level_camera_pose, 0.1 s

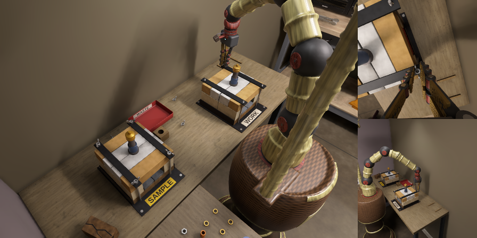R 257 799 1145, 0 100 0, -47 0 89, 14. Base. Camera 981, 0 74 67, 100 0 0
R564700536500600500453500589014 B500500500

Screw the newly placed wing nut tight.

R565699537500600500507500600007
